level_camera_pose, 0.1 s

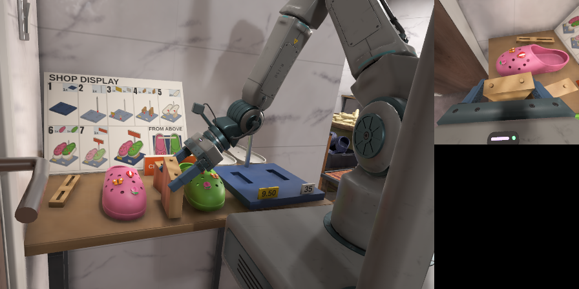R -79 271 656, -72 64 -27, -36 0 93, 90. Camera 1159, 3 27 96, 99 -11 0
R480568414428564473464500593090

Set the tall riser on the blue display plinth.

R481561415428564473464500593080
